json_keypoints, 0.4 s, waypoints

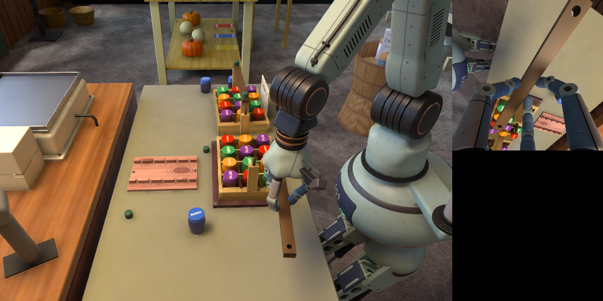R 293 192 176, 1 1 -100, 100 -8 1, 29, tips 0 -22 147, 20 12 147, -20 12 147. Base. Camera 436 700 715, -4 -78 -63, -100 4 1
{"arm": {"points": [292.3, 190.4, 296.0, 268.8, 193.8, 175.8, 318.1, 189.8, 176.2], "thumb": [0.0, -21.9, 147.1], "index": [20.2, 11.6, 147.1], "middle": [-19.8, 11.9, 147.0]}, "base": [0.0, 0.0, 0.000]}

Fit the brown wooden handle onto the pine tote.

{"arm": {"points": [306.3, 104.3, 331.3, 289.9, 105.9, 211.1, 324.7, 104.1, 211.4], "thumb": [0.0, -6.4, 140.8], "index": [13.3, 0.3, 142.6], "middle": [-13.1, 1.8, 142.9]}, "base": [0.1, -0.1, 0.000]}
